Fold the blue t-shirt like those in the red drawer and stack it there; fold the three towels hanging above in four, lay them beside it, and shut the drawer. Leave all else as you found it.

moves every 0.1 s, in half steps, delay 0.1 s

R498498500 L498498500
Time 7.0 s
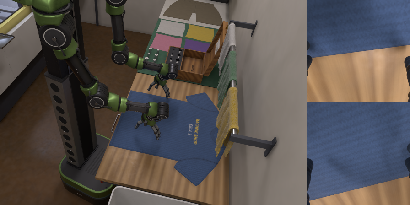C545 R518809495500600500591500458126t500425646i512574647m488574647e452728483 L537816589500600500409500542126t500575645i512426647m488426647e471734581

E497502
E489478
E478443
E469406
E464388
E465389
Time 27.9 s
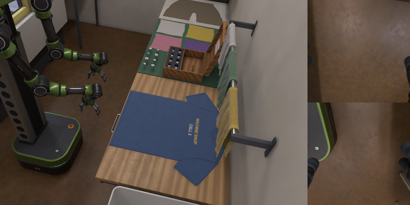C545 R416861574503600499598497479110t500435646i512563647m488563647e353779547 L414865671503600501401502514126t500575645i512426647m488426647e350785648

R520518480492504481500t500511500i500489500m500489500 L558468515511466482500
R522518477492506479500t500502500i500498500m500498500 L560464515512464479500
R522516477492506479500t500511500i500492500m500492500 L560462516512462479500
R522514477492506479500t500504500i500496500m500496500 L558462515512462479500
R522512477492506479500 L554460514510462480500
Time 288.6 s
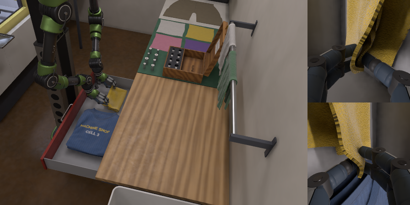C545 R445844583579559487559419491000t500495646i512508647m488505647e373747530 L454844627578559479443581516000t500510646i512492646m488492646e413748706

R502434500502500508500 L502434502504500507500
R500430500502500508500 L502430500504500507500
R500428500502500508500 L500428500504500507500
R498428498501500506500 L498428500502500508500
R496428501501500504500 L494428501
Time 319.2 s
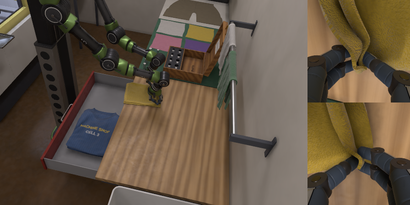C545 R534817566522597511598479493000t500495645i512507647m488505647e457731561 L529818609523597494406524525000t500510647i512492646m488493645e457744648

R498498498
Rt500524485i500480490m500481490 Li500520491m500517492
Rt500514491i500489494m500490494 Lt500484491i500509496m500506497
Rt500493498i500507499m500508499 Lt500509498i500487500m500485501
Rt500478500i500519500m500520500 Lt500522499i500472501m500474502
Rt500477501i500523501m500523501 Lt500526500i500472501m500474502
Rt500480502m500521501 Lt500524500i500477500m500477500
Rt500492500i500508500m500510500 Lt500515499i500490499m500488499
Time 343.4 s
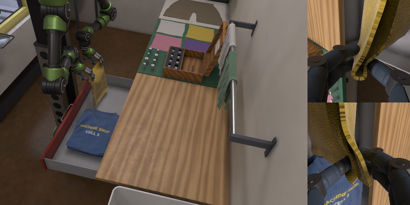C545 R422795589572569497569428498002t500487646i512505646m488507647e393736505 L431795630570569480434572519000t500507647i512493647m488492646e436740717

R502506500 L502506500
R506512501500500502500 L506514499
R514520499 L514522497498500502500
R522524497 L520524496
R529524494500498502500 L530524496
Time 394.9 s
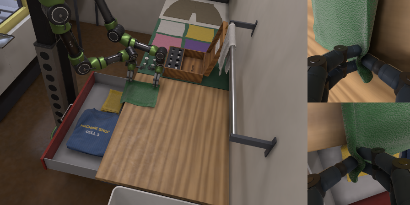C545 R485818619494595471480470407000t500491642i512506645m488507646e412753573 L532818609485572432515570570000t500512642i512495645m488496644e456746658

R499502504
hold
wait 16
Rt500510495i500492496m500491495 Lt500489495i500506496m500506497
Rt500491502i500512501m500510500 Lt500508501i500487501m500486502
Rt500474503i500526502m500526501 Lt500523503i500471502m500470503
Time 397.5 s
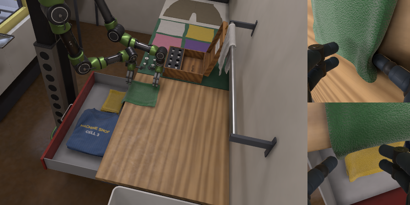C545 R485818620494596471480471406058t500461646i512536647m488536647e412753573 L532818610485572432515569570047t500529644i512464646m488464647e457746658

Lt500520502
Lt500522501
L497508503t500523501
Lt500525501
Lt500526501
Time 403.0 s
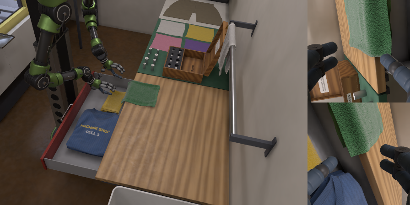C545 R455816584592537488532410470059t500461645i512538647m488537647e366742522 L468811624585530456479595525060t500539646i512463646m488462647e399739718

R496536491472482473500 L476550491478474484500
R497534495472484473500 L484554491481476486500
R497532497474486475500 L488554490481478488500
R500526498477488478500 L492548491485482489500
R500522498482492483500 L492540493488484490500
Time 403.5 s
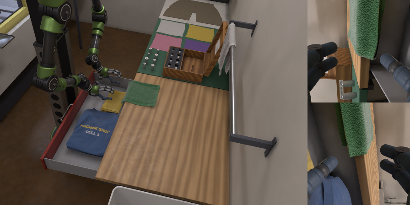C545 R454823582598517494516402493059t500461645i512538647m488537647e376744520 L464821623594515468487599508060t500539646i512463646m488462647e420745711

R500514500 L495526497
R500508500495498495500 L498514498
L500506500498498500500
hold
hold
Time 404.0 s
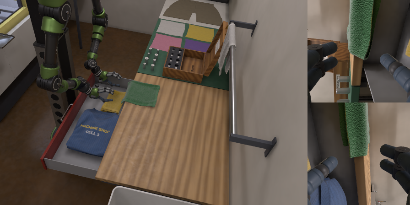C545 R455825582599510496510401499059t500461645i512538647m488537647e380746522 L463825622596510473490599503060t500539646i512463646m488462647e422749704

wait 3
R502500500
L500500500
R502500500
hold
hold
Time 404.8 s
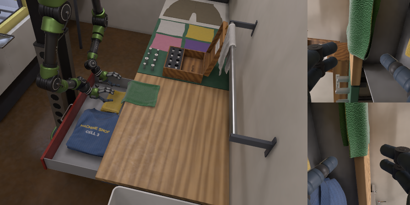C545 R455825582599511496511401499059t500461645i512538647m488537647e380746522 L463825622596511473490599503060t500539646i512463646m488462647e422749704

R500500502i500501500m500501500 L500500500
R505504503500498498500t500492500i500509500m500509500 L505502503500500498500
R509508504 L509502504
R515512505499496496500t500493500 L518504506499500496500
R522516506499496494500 L522506508499500494500
R526520505500494492500 L528508508498500492500
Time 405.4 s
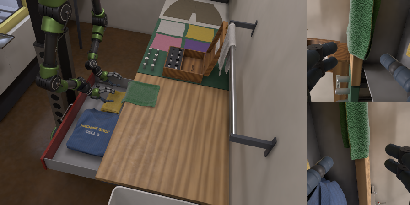C545 R456827582600509497509400500074t500454645i512545647m488545647e378747524 L465826623596509473491600503060t500539646i512463646m488462647e421749704

R531520504500492492500 L530508508498502490500
R535516503501494494500 L534506505496502493500
R537510500499494494500 L535504503
R539506502 L535502499
R539504500 L534502497500500498500
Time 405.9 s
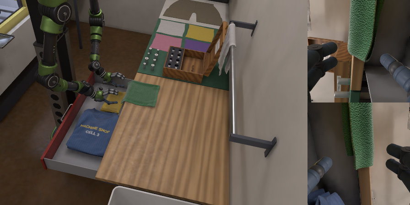C545 R463830583600504501504400500076t500453645i512546647m488546647e374749533 L472827624596504472496600501060t500539646i512463646m488462647e415749702

R541502499500500500500 L534500497
R541502499 L534500495
R542502497 L532500495
R540500496 L532500495
R538500496 L528500498
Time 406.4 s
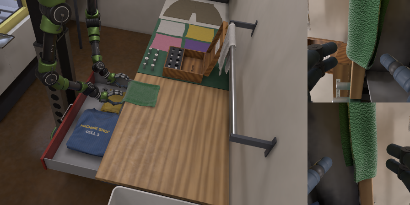C545 R472831583600503502503400500076t500453645i512546647m488546647e371750541 L479827623596503472497600501060t500539646i512463646m488462647e408750699

R534500495 L526500497
R528500496 L520500498
R522500495 L516500497
R514500497 L510498498
hold
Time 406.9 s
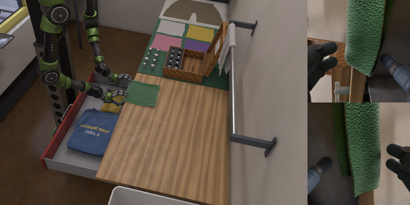C545 R479831582600503502503400500076t500453645i512546647m488546647e372752547 L484828622596503472497600501060t500539646i512463646m488462647e405751696

hold
L500500500
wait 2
R502496500t500505500i500496500m500495500 Lt500495500i500505500m500505500
R502494500 L502498500
R500490500t500505500i500496500 L500496500t500495500i500505500m500505500
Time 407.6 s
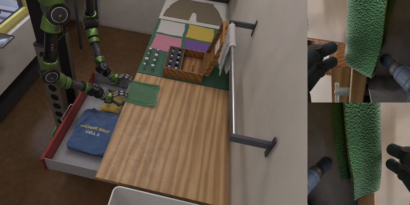C545 R480831582600503502503400500075t500454645i512546647m488546647e372752548 L485828622596503472497600501059t500539646i512463647m488463647e404751695

R498486500t500505500i500495500m500495500 L500492498t500495500i500505500m500505500
R496484499t500505500i500495500m500495500 L496490501t500495500i500505500m500506500
R494484499t500505500i500495500m500495500 L496488501t500494500i500505500m500506500
R490486502t500505500i500495500m500495500 L494486501t500494500i500505500m500506500
R484486503t500505500i500495500m500495500 L492486502t500494500i500505500m500506500
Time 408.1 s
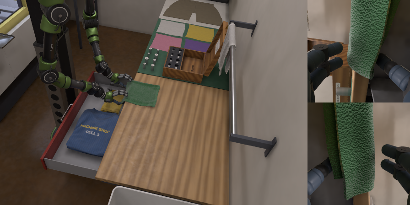C545 R479828582600504502504400500060t500462645i512539647m488538647e370751547 L485826622596503472497600501043t500531646i512471647m488471647e404750696

R478488505t500505500i500495500m500495500 L488488503t500494500i500505500m500506500
R474488503t500505500i500495500m500495500 L488490503t500494500i500505500m500506500
R475486505t500505500i500495500m500495500 L490492502t500494500i500505500m500506500
R475484505t500505500i500494500m500495500 L494492501t500494500i500505500m500506500
R478482505t500505500i500494500m500494500 L496494501t500494500i500505500m500506500
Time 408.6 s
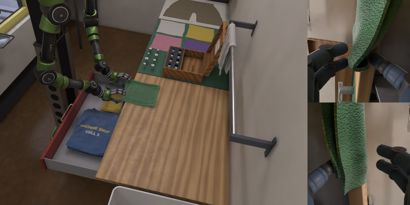C545 R475826583600504502504400500046t500469646i512532647m488531647e368750542 L483824622596503472497600501027t500522646i512478647m488479647e404750699

R482482504t500505500i500494500m500494500 Lt500494500i500505500m500506500
R490486502t500505500i500494500m500494500 Lt500494499i500505500m500506499
R496490501t500505500i500494500m500494500 L500500500t500494499i500505500m500507499
Rt500505500i500494500m500494500 L502502500t500494500i500505500m500507500
R504494501t500505500i500494500m500494500 Lt500494500i500506500m500506500
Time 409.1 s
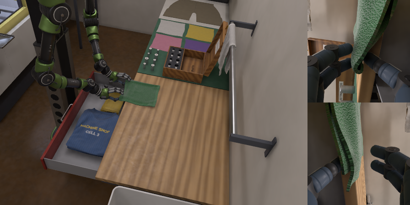C545 R472823583600504502504400500032t500475646i512525647m488524647e367749538 L482823622596503472497600501014t500515646i512483647m488486647e404749700

R506498499t500505500i500494500m500494500 L502504500t500499499i500506499m500507499
R510500498t500505500i500494500m500494500 L502504500i500508499m500508499
R510504498t500505500i500494500m500494500 L500506500i500508499m500508499
R510504498t500505500i500494500m500494500 Lt500497499i500508499m500508499
R506506499t500505500i500494500m500494500 L498504500t500498499i500508498m500508498
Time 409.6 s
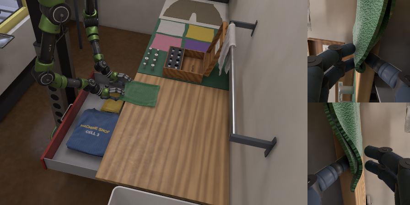C545 R473822583600503502503400500016t500482646i512516647m488516647e367749539 L483824622596503472497600501010t500516646i512487648m488491648e404750699

R502506500t500505500i500494500m500494500 Li500509498m500507498
R500506500t500505500i500494500m500494500 Li500509498
R500506500t500505500i500494500m500494500 L500500500t500497499
R500506500t500506499i500493499m500493499 Li500505498
Rt500505499i500492499m500492499 Lt500487495i500511495m500511495
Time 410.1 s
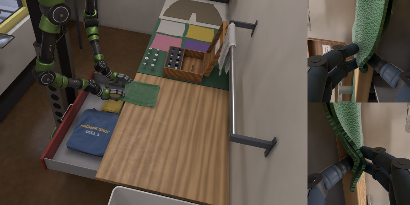C545 R474824583600503502503400500003t500488646i512509648m488508648e367749541 L483825622596503472497600501008t500519646i512491649m488495648e405750699

R500504500t500507497i500493497m500493497 Lt500478490i500518491m500518491
R500502500t500518492i500486493m500486493 Lt500472485i500523487m500523487
Rt500527486i500479489m500479489 Lt500475487i500519489
Rt500529484i500477488m500477488 Lm500521488
Rt500528484i500478488m500478488
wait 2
R494490501501500504500 L494490501503500503500
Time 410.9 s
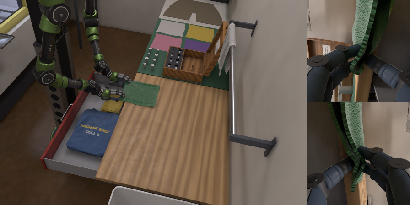C545 R474824583600503502503400500000t500490646i512506647m488505647e368749541 L483825622596503472497600501001t500515644i512496646m488497647e405750699

R486480503502500508500 L486480501504500507500
R478468503501502512500 L478468503505500513500
R472458502499502516500 L472456504505500515500
R472446502500500520500 L472446504507498521500
R474438502499500523500 L474436502507498523500
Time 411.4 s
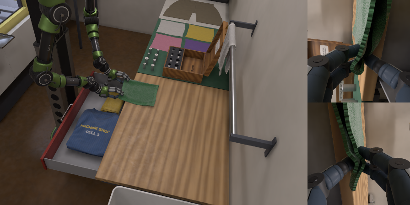C545 R471819583599511501511401500000t500490646i512505647m488505647e365747537 L479819623596511473490599504001t500515645i512496646m488498647e404748704

R480430500500500527500 L479430498508500527500
R484426499500500529500 L483428497508500527500
R487424499500500531500 L487426497508500529500
R489426498500500529500 L489424496506500529500
R487426499500500529500 L487426497506500527500
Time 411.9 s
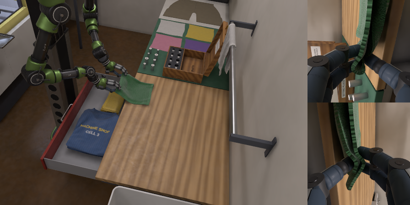C545 R467805583595531501531405500000t500490646i512505647m488505647e357743531 L475805623592531475470595509000t500515645i512497646m488498647e401744711

R485428499500500527500 L485426497505500525500
R480428500499498525500 L479428498507500523500
R476430501500498520500 L475430499507500521500i500517491
R467434501500500520500 L467436501507500521500
R460440502498500521500 L460442502507500521500
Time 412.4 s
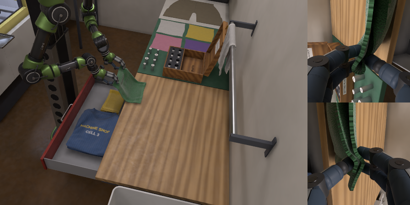C545 R463791583588547502547412500000t500490646i512505647m488504647e353741532 L471791622584548476454588513000t500515645i512497645m488498647e398743712

R450456505498500521500 L450456505506500519500
R440470507498500521500 L440470507506500519500
R434484508499502516500 L434482508506500517500
R431490511499500515500 L432490508503500516500
R429494511501500514500 L431494511503500514500
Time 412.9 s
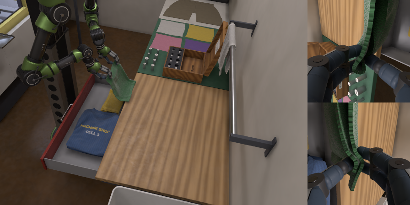C545 R451783584581559501559419501000t500490646i512505647m488504647e354739526 L460783623577560478442580517000t500515645i512497645m488498646e403742715

R431496513501500512500 L431496513503500512500
R431500513501500512500 L429500513504500509500
R431504513500500508500 L430504515504500507500
R432512515499500506500 L432512515502500508500
R433520512499500506500 L435520514
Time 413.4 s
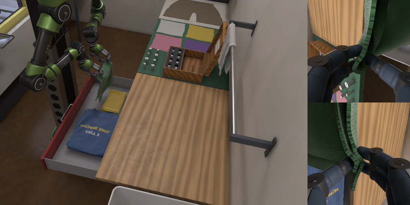C545 R437783587576565501565424500000t500490646i512505647m488504647e365736511 L445783626573566480437575519000t500515645i512497645m488498646e417741720

R439526513 L441526513501500506500
R447528511499500504500 L448528513
R457526509 L455524512501500504500
R465520508501500504500 L465520509
R477512505 L478514505
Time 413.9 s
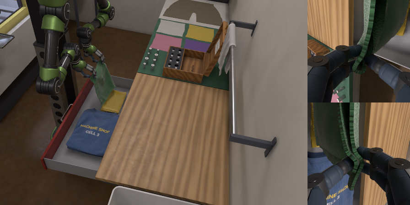C545 R425788589574567501567426501000t500490646i512505647m488504647e387735503 L434788629571568480435574519000t500515645i512497645m488498646e433740718

R488506501500500502500 L488508503
hold
L498500500500500502500
R498500500
hold
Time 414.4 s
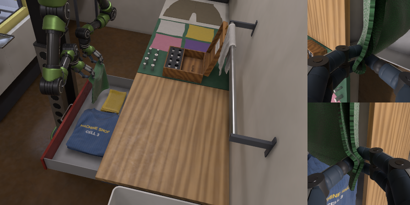C545 R423790589573568501568427501000t500490646i512505647m488504647e391735503 L432790629570568480434573519000t500515645i512497645m488498646e436740717

hold
hold
hold
hold
hold
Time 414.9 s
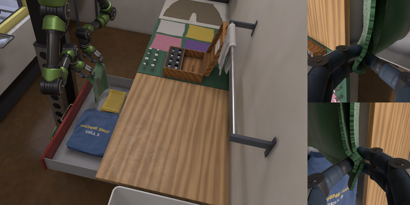C545 R423790589573568501568427501000t500490646i512505647m488504647e391735503 L432790629570569480434573519000t500515645i512497645m488498646e435740717

hold
hold
hold
hold
hold
